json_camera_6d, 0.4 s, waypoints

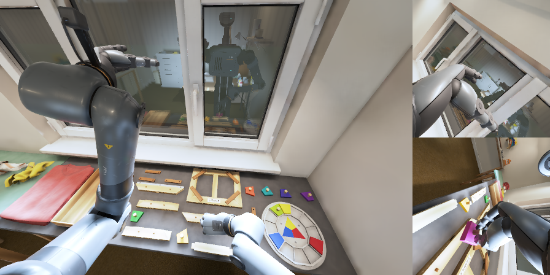R 18 360 589, -7 30 95, -99 6 -9, 6, tips 17 34 123, 25 60 125, 6 53 124, -14 43 57. L -180 -207 359, 52 -48 71, 84 41 -35, 96, tips 17 13 122, 29 -106 123, 6 -107 125, -18 -107 121. Base. Camera 770, 0 -78 -63
{"right": {"position": [0.018, 0.360, 0.589], "rotation": [0.081, 0.952, -0.294, -0.994, 0.056, -0.093], "gripper": 0.006, "thumb": [0.017, 0.034, 0.123], "index": [0.025, 0.060, 0.125], "middle": [0.006, 0.053, 0.124], "ring": [-0.014, 0.043, 0.057]}, "left": {"position": [-0.180, -0.207, 0.359], "rotation": [0.122, -0.778, -0.616, 0.844, 0.408, -0.348], "gripper": 0.096, "thumb": [0.017, 0.013, 0.122], "index": [0.029, -0.106, 0.123], "middle": [0.006, -0.107, 0.125], "ring": [-0.018, -0.107, 0.121]}, "base": [0.000, 0.000, 0.000]}

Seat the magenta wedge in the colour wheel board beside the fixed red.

{"right": {"position": [0.104, 0.370, 0.573], "rotation": [-0.178, 0.940, -0.291, -0.978, -0.136, 0.160], "gripper": 0.000, "thumb": [0.019, 0.040, 0.121], "index": [0.024, 0.052, 0.122], "middle": [0.006, 0.054, 0.124], "ring": [-0.013, 0.043, 0.057]}, "left": {"position": [-0.180, -0.207, 0.359], "rotation": [0.122, -0.778, -0.616, 0.845, 0.407, -0.347], "gripper": 0.096, "thumb": [0.017, 0.013, 0.122], "index": [0.029, -0.106, 0.123], "middle": [0.006, -0.107, 0.125], "ring": [-0.018, -0.107, 0.121]}, "base": [0.000, 0.000, 0.000]}
